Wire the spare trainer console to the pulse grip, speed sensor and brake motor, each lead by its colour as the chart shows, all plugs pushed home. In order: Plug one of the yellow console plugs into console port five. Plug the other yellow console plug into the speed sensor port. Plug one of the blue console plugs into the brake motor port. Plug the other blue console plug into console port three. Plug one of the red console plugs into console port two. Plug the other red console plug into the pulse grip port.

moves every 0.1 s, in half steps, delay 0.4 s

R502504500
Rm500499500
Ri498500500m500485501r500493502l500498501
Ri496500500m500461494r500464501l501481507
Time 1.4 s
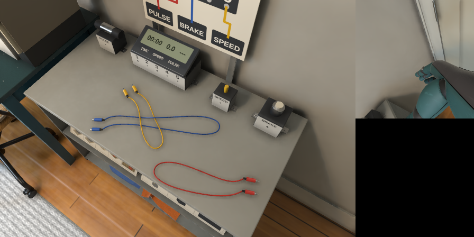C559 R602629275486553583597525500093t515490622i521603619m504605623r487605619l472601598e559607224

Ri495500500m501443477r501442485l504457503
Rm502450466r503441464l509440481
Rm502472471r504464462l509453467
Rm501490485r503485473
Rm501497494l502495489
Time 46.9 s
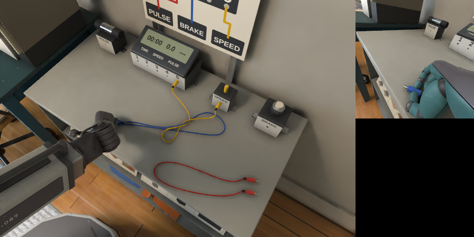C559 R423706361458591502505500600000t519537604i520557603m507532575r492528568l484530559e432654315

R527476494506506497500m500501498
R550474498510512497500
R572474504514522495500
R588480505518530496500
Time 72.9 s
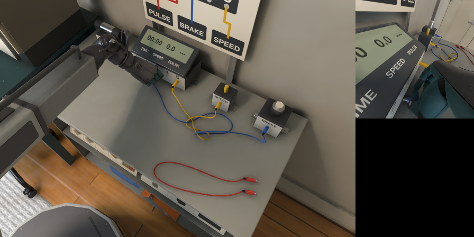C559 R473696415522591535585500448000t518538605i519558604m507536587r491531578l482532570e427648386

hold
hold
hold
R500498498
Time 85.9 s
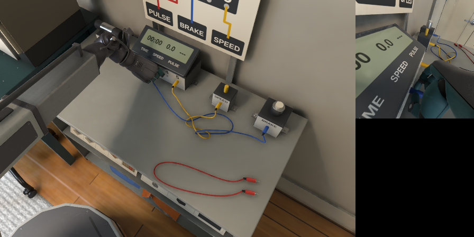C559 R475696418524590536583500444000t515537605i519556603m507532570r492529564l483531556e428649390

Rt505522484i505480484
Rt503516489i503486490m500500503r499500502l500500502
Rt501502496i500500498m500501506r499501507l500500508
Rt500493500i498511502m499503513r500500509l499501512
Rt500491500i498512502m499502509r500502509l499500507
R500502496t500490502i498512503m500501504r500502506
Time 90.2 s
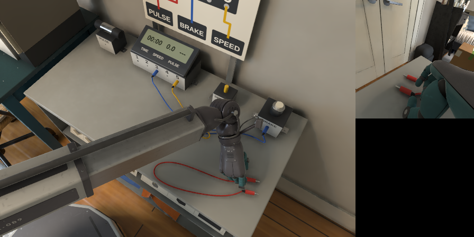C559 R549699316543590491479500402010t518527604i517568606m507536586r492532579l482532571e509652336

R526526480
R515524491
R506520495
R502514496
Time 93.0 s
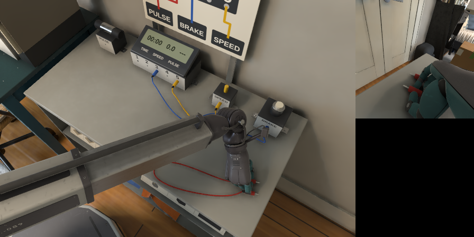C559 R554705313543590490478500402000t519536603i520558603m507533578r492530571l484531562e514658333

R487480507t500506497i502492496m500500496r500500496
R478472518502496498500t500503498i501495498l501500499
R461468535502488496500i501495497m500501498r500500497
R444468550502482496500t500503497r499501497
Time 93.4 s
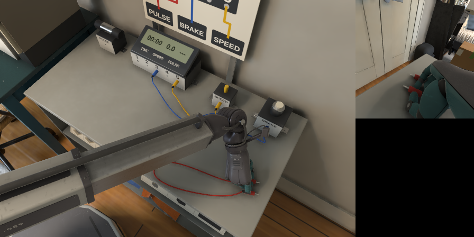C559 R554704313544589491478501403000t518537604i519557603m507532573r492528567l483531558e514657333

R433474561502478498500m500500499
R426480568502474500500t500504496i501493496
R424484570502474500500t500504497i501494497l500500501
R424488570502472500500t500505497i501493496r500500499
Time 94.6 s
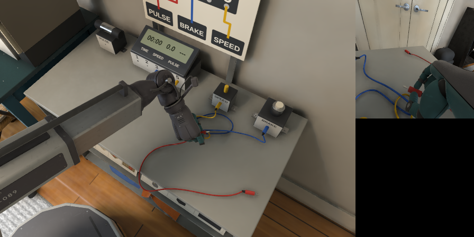C559 R512691353544589514527502404000t518537604i519558604m507532570r492529564l483531556e463645354

R428504574500472502500t501509494i497492495
R427504576500472502500t501508497i500493496
R430504572500472502500
R458504545500482500500t502509496
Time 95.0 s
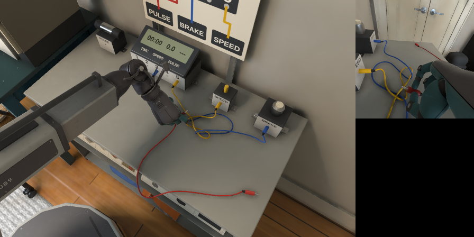C559 R495691370539589524548502412000t518541601i522551600m507532570r492529564l483531556e445644361

Ri502492495
R502502498t502509495
R500502498500500500500
R500498498t501505497i501496496m500500503r500500501l500500502
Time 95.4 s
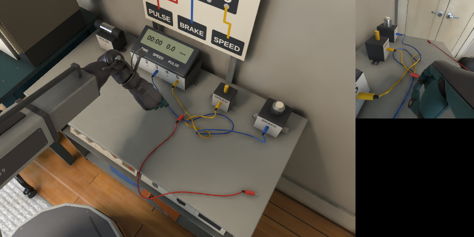C559 R481692385534589529563501422000t517542602i520551601m507532570r492529564l483531556e433645368

R502496496t501496501i500506501m500502506r500499505l501499505
R505492492502500500500t499487502i498516503m500503510r499502508l500501511
R507490487t500485503i498517504m499504511r499501507l499502512
R514492479502500498500t500489501
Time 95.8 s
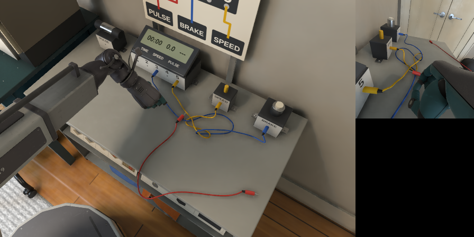C559 R481691385534589529563501423000t517542602i520552601m507532571r492529565l483531557e432645368

R518494473i499504501m500501506r500501503
R521496470m500500504r500501503
R523500464502498498500m500500503r500501503
R527504462l501500501
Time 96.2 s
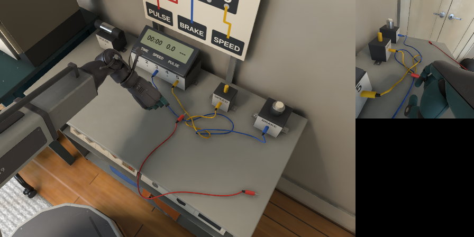C559 R483690383535589530563502423009t517528605i518568605m506536582r491530574l481532568e434643365

R527508462
R529512462498500500500
R527516464t500501500
R525522468498498502500
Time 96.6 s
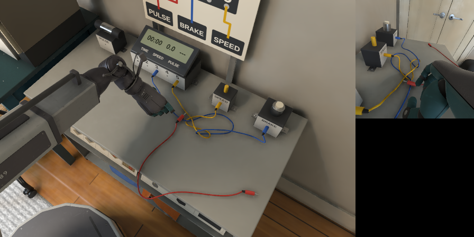C559 R488689375535588532564502423011t517527604i518569605m506536587r491531578l481532570e437643358

R522524474496498502500
R520524482
R515524491498500502500
R508522495
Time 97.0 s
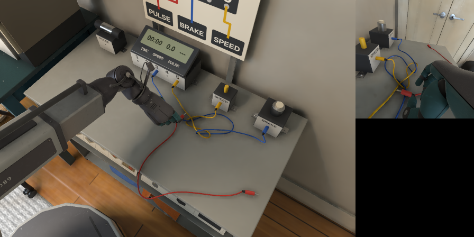C559 R494693368534589531565501424011t517527604i518569605m506536587r492531578l481532570e442645352

R504516496
R502508498498500500500
hold
hold
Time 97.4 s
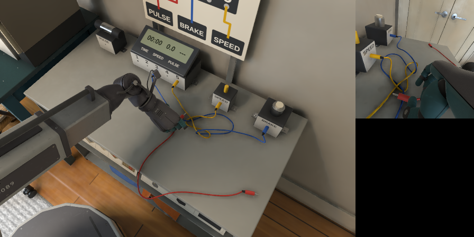C559 R497698366533590529565501424010t517527604i518569605m506536587r492531578l481532570e445649351

R503506506500498500500
R505512514502496500500
R505512514502494500500
R503510510
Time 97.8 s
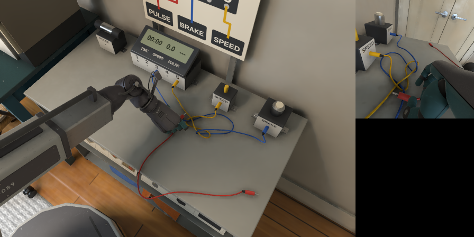C559 R497698366533590528565500424010t517527604i518569605m506536587r492531578l481532570e446650351

R503510506500498500500
R506510504
R504508502
R502506500
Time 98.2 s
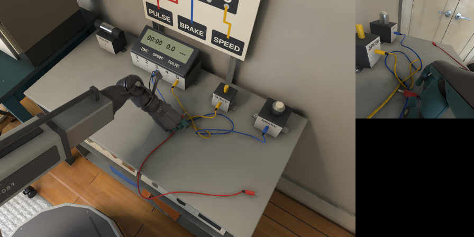C559 R498700369532590530568500426010t517527604i518569605m506536587r492531578l481532570e446652353

hold
hold
hold
R500502498t500503500i500498500
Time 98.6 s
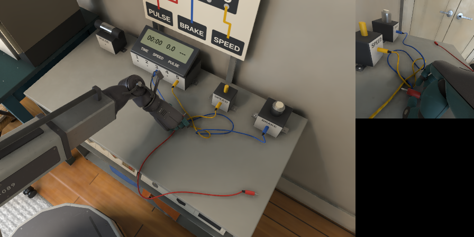C559 R499702370532590530568500427010t517527604i518569605m506536587r492531578l481532570e447653354

R500504498t500504500i500497500
Rt500504500i500496500
Ri500496499
Rt500502500i500496499
Ri501496499
Rt500502500
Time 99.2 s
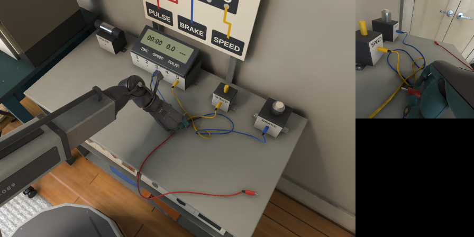C559 R499702370532590530568500427006t517531604i518566605m506536587r492531578l481532570e447654353

Rt500503500i500497499
Rt500503500i500497499
Rt500503500
Rt500503500i500497500
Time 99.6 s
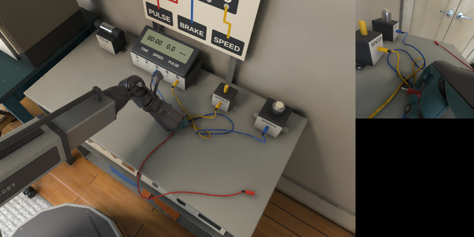C559 R499702370532590530568500427001t517533604i519562604m506536587r492531578l481532570e447653353

Rt500503500
Rt500501499i500497499
Rt501501498i501498499m500500499r500500499
Rt501505496i501495497m500498496r500499496l501500497
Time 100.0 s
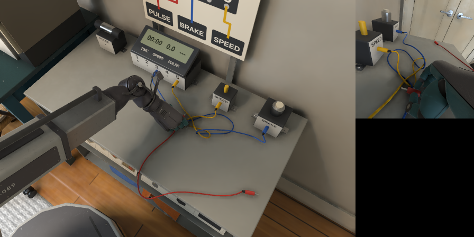C559 R499702370532590530568500427000t517537604i519559604m506536587r492531578l481532570e447653353

Rt501509494i502492495l502499496
Rm500498496r500499496
Rt501510494i502491494m500498496r500499496l502500496
Rm500499496r500499496l502500496
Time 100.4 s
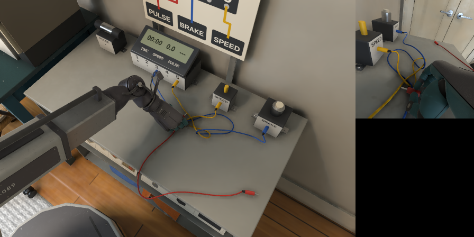C559 R499702370532590530568500427000t518537604i519558603m506536585r492531577l482532570e447653353

Rm501499496r500499496l501500496
Rt501510494m501499496r500499496l501499496
Ri498492495m500499496r500499496l500499496
R500500498m500499496r500499496
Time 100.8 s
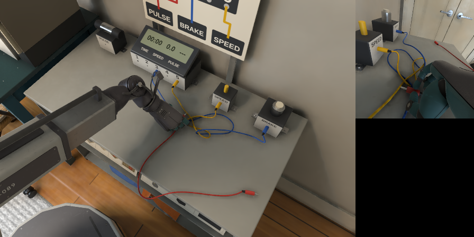C559 R499702370532590530568500427000t518537604i523556603m506533580r492530572l483531564e447653353

R496498498m500499496r500499496l500500498
R488496497
R476496494t502511493m500500497r500500497l501501499
R467498491
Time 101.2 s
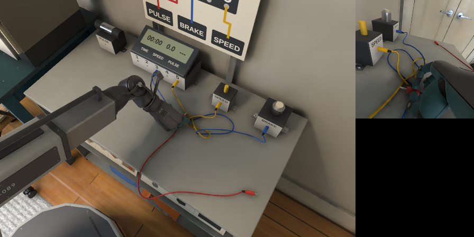C559 R499702370532590530568500427000t518537604i523556603m507532575r492528568l483530559e447653353

R459500491
R459504491
R465508491
R472510494
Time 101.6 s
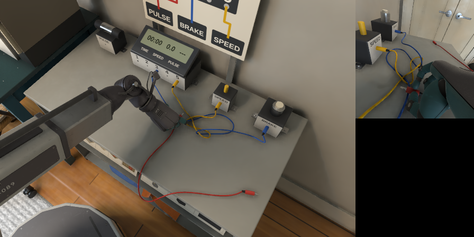C559 R494701369532590530568500427000t518538604i523556603m507532571r492528565l483531557e443652352

R482510497
R490508497
R496508498
hold
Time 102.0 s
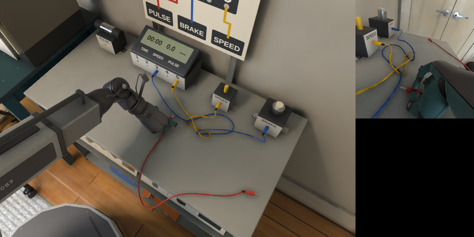C559 R486702367532590530568500427000t518538604i523556603m507532571r492528565l483531557e435653350

R500504498
hold
hold
Rt503509494m500501499
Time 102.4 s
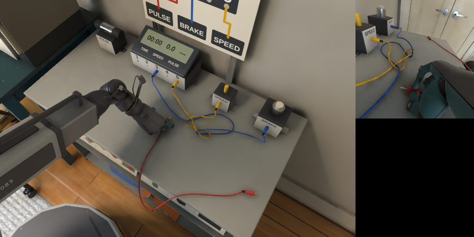C559 R484704367532590530568500427000t518538604i523556603m507532571r492528565l483531557e434654350

Rt501504498i499496498m500500499
Rt499500500i500501500m500500501r500500501
Rt499499500m500500501r500501500
Rr500500499
Rt501497500i500503501m500500503r500500502l500500502
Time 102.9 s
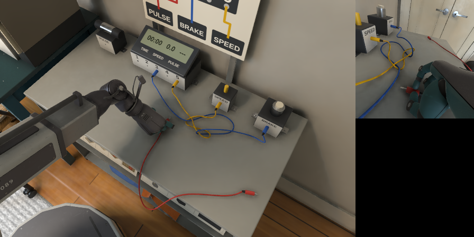C559 R484704367532590530568500427000t518537604i523556603m507532570r492528565l483531557e434654350

Rt500494500i498506502m500502508r499500503l499500506
Rt500492501i497509502m500502509r499502509l499500505
Rm499503509l500501508
Rt500498499i497504500m499502508r500502506l500501505
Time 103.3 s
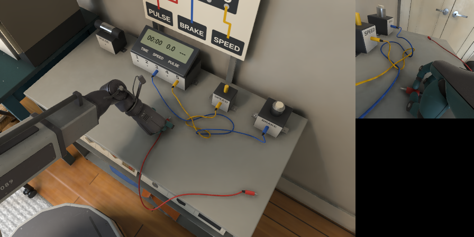C559 R484704367532590530568500427000t517537604i523557603m507532571r492528565l483531557e434654350

Ri498501500r500502504l500501506
Rt500500499m500501503
Ri499500500l500501504
Rm500501501
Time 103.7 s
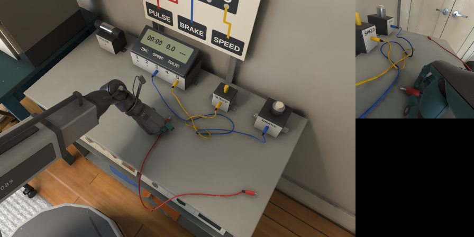C559 R484704367532590530568500427007t518529605i520566605m506535582r492530574l483531565e434654350

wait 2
R506504499500488500500
R512506497500474500500
R512506495500478500500
R504508496
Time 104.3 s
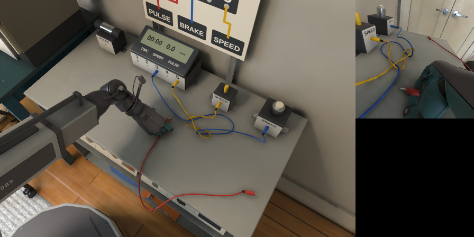C559 R484704367532590530568500427008t518529604i518567605m506536586r492532578l482532570e434654350

hold
R500504500
hold
hold
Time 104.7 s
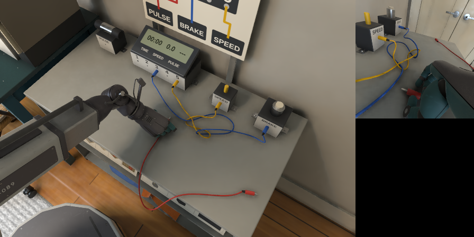C559 R486705367528590533577500436008t518529604i518567605m506536586r492532578l482532570e435655345

Rt500501500
Rt500504500i501496500
Rt500505500
Ri501496500
Ri500496499
R500504498i500496499
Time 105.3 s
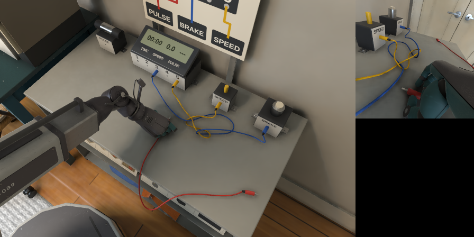C559 R486705367528590533577500436006t518530604i518566605m506536586r492532578l482532570e435655345

R500506498t499502500i500496499
Rt499503500i500496499
R502506498t499501500i500500501
Rt499501499i500498499m500499499r500499499l500500499
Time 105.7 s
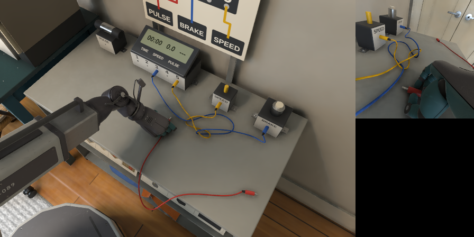C559 R486705367528590533577500436000t518534604i519560604m506536587r492532578l482532570e435655345

Rt500504498i501495497m500498496r500499496l501499497
R502508498t500506497i501494496m500498496l502499496
Rt500505498i501494497m500498496r500499496l502499496
Rt499506498i501493497m500498496r500499496l502499496
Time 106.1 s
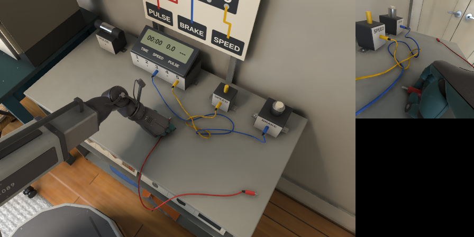C559 R486705367528590534577500436000t518535603i519559604m506536586r492532578l482532570e435655345

Rm500499496r500499496l501499496
Rm500499496r500499496l501499496
Rm501499496r500499496l501500497
Rm501499496r500499496l500500497
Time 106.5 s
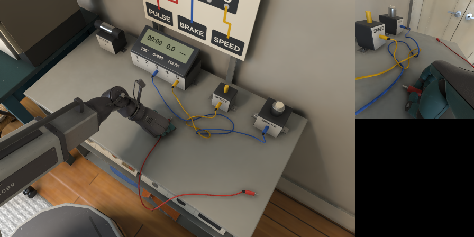C559 R486706367528590534577500436000t519536603i519558603m506534581r492530573l483531565e435656345

Rm500499496r500499496
R502502498t499506497m500499496r500499496l500501498
R502498498t500509495i502490494m500500497r500500496
R500494500t500510494m500500497l500501499
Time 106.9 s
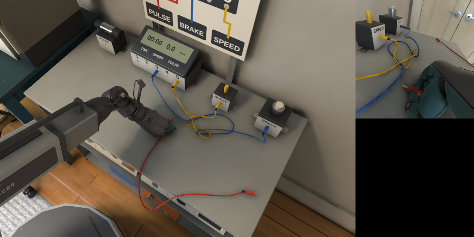C559 R486705367528590534577500436000t519536603i519558603m507532576r492529569l484530560e435655345

R498484502502498498500t500508495i502491495r500500497
R496474506504498496500t500505497i501495497m500500498
R489466513506498497500
R480464524504496498500
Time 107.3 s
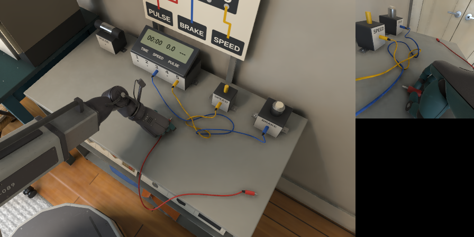C559 R486705367528590533577500436000t518537604i519558603m507532572r492529565l483531557e435655345

R469466538502494498500
R462470549502494498500
R455478560502494500500
R452484568502492502500
